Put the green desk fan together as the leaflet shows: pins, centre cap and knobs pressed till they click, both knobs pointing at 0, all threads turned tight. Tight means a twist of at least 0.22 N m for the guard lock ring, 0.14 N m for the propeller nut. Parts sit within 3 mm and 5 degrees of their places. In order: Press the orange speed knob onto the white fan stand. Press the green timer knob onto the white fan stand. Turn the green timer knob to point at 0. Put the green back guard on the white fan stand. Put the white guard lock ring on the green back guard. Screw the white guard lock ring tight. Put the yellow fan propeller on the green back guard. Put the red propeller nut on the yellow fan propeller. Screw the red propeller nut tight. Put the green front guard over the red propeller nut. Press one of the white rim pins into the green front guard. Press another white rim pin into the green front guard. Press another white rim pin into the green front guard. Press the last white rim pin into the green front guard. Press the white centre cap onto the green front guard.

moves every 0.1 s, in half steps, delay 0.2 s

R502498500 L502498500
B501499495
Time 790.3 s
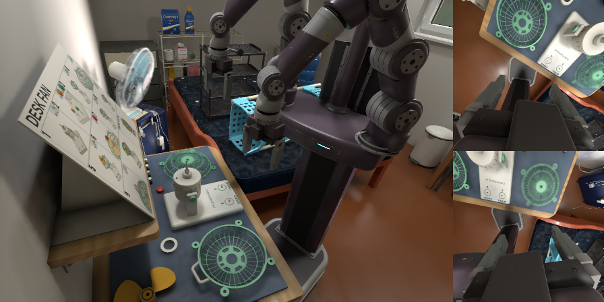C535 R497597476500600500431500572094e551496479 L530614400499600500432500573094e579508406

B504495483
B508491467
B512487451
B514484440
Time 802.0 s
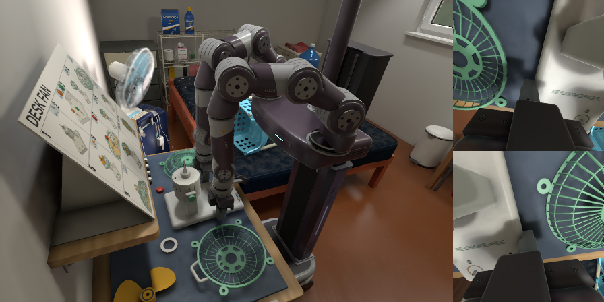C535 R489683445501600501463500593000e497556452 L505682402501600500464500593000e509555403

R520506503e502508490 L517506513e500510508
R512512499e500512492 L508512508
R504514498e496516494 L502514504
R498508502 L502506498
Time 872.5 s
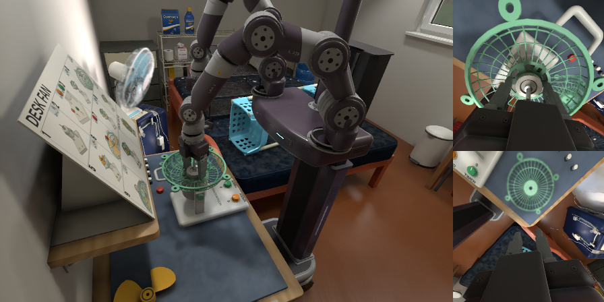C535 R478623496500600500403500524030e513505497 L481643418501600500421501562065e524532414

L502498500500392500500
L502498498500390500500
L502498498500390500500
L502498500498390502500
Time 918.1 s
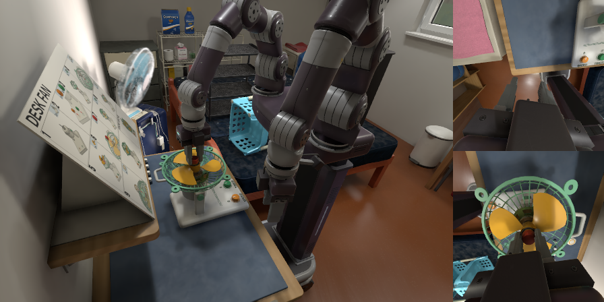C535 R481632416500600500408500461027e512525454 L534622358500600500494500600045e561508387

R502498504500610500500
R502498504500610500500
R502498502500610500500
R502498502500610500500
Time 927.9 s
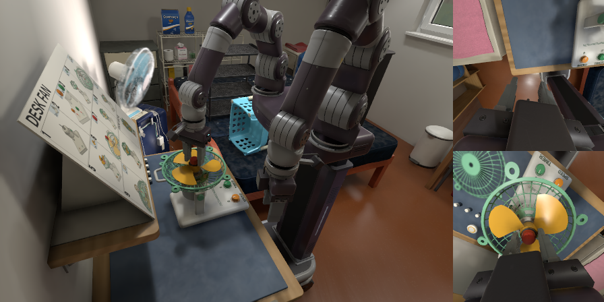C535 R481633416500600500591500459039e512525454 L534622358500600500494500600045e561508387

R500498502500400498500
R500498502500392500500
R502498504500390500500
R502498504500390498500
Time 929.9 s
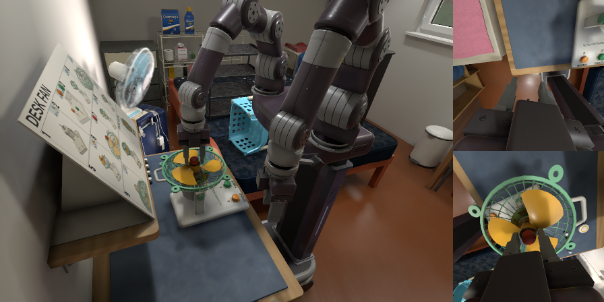C535 R481633416500600500408500461039e512525454 L534622358500600500494500600045e561508387

R500498502500392500500
R500498504500392500500
R502498504500390500500
R502498502500390500500
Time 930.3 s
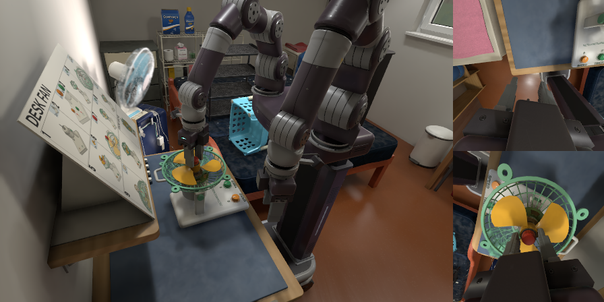C535 R481633416500600500456500410039e512525454 L534622358500600500494500600045e561508387

R502498502500394500500
R500498502498416498500
R500498502498442498482
R502500502500470500500
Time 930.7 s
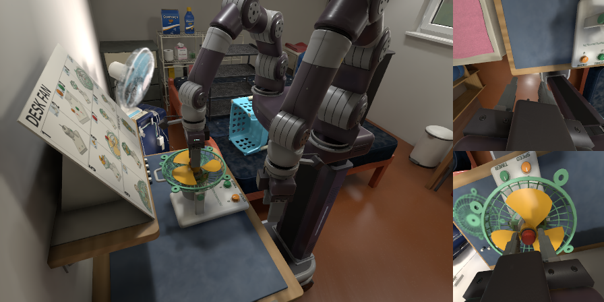C535 R481633416500600500536500407039e512525454 L534622358500600500494500600045e561508387

hold
hold
hold
hold
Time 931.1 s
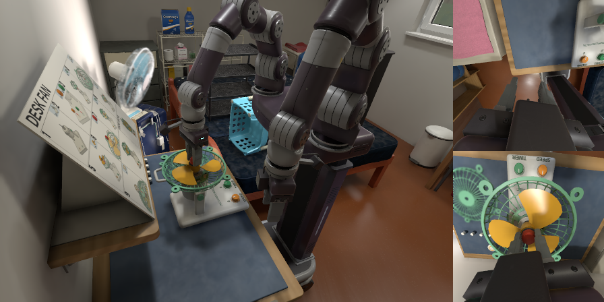C535 R481633416500600500560500420027e512525454 L534622358500600500494500600045e561508387

R502500502500514500500
R502500502500540500500
R502500502500568500500
R502500502500592500500
R502500502500606502500
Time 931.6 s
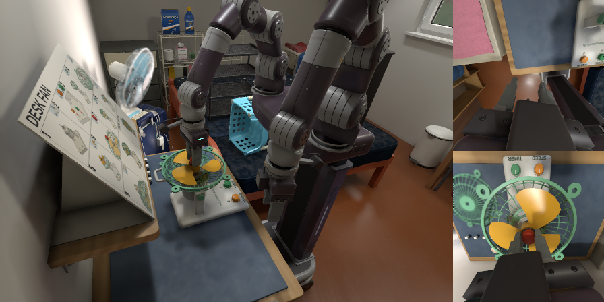C535 R481633416500600500549500413027e512525454 L534622358500600500494500600045e561508387

R502498502500608502500
R502498502500608500500
R502498502500610500500
R502498502500610500500
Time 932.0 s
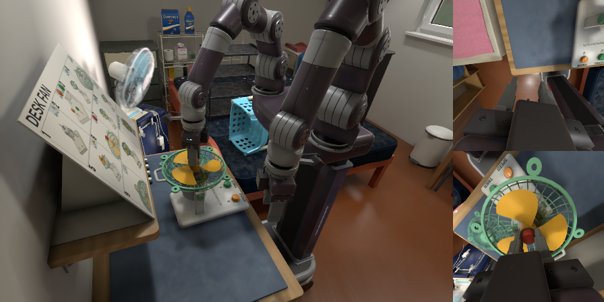C535 R481633416500600500467500406027e512525454 L534622358500600500494500600045e561508387

R502498502500610500500
R502498502500610500500
R502498502500610500500
R502498502500610500500
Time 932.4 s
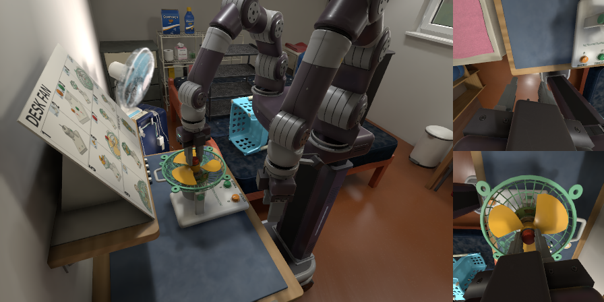C535 R481633416500600500408500461027e512525454 L534622358500600500494500600045e561508387

R502498502500610500500
R502498502500610500500
R502498502500610500500
R500498502500610502500
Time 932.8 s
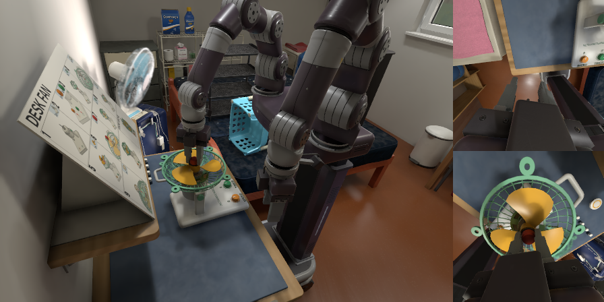C535 R481633416500600500405500532027e512525454 L534622358500600500494500600045e561508387

R500498502500608502500
R500498502500608500500
R500498502500610500500
R500498502502610500500
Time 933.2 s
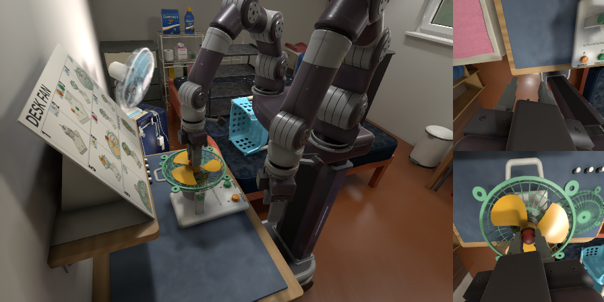C535 R481633416500600500459500591027e512525454 L534622358500600500494500600045e561508387

R500498502502610500500
R502498502502610502500
R502498502500610502500
R502498502500610500500
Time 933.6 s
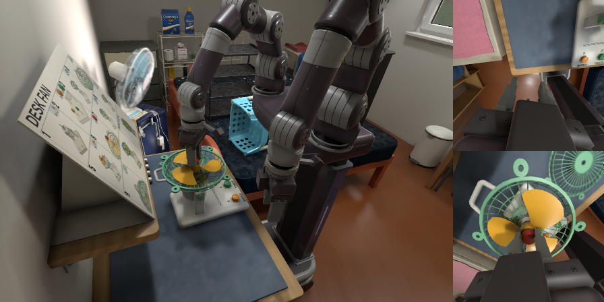C535 R481633416501600500549499587027e512526454 L534622358500600500494500600045e561508387

R502498502500610500500
R502498502500608502500
R502498502500608502500
R502498502500596502500
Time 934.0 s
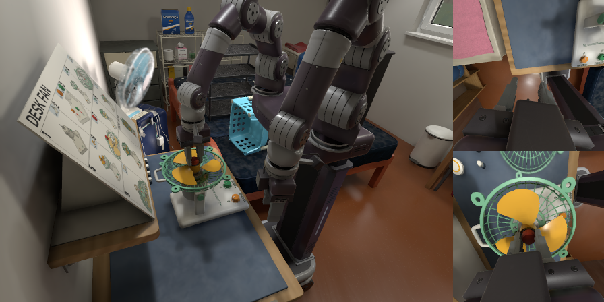C535 R481633416501600500597499523027e512525454 L534622358500600500494500600045e561508387

R502498502500572500500
R502498502500544500513
hold
R502498502500504500500
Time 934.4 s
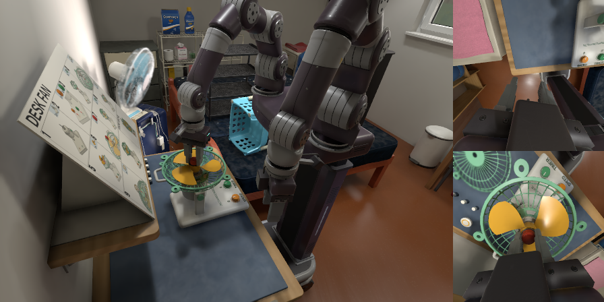C535 R481633416501600500593499465027e512525454 L534622358500600500494500600045e561508387

hold
hold
hold
R502498504500476502500
R502498504500448502500
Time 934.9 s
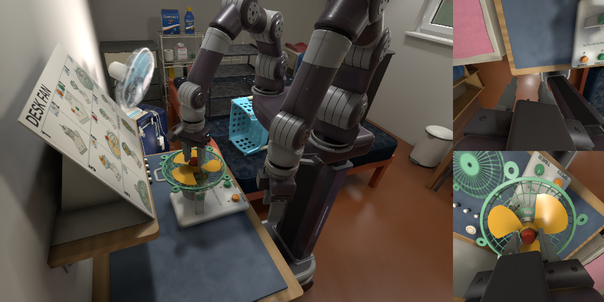C535 R481633416501600500590499457040e512525454 L534622358500600500494500600045e561508387

R502498502500424500500
R500500502500406500500
R500500502500400500500
R502498502498398500500
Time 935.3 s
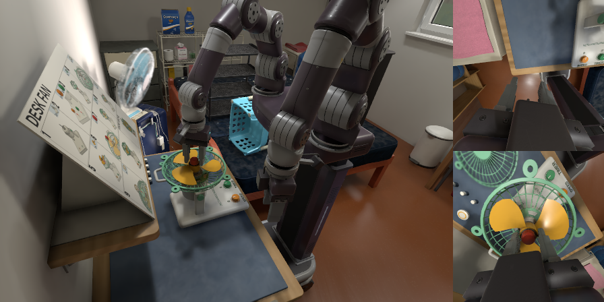C535 R481633416500600500600500499040e512525454 L534622358500600500494500600045e561508387

R502498502498398498500
R502498504500398498500
R502498502500398500500
R502498502500398500500
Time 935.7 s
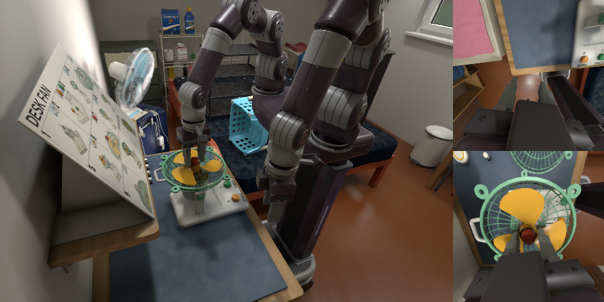C535 R481633416500600499579500562040e512525454 L534622358500600500494500600045e561508387

R502498502500398500500
R500498502500398500500
R500498504500398500500
R502500504500402498500
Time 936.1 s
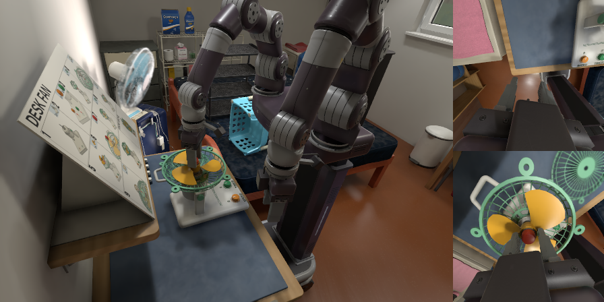C535 R482633416500600500513500599040e512525454 L534622358500600500494500600045e561508387

R502500502500422498500
R502498502500446500481
R502498502500472500500
hold
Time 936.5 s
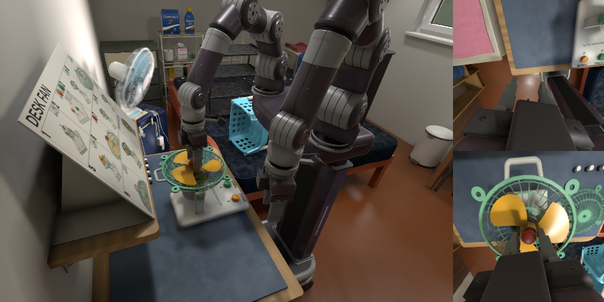C535 R481633416501600500442500582040e512525454 L534622358500600500494500600045e561508387

hold
R502498502500500500500
hold
hold
R502498502500512500500
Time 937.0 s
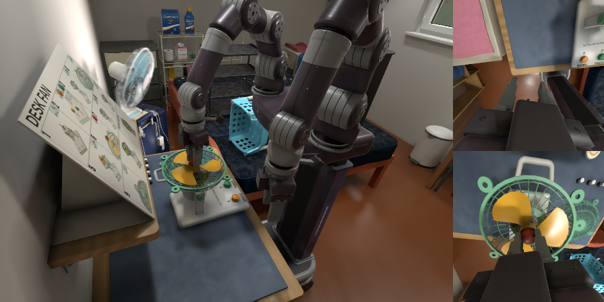C535 R481633416501600500436500577027e512525454 L534622358500600500494500600045e561508387

R502498502500530500500
R502498502500554500500
R502498502500574502500
R502498502500584502500
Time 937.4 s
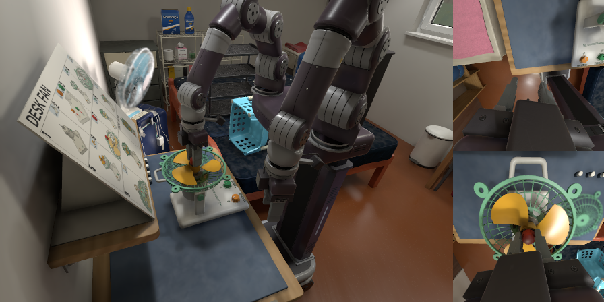C535 R481633416501600500455500589027e512526454 L534622358500600500494500600045e561508387

R502498504500586500500
R502498504500588500500
R502498504500588500500
R502498504500578500500
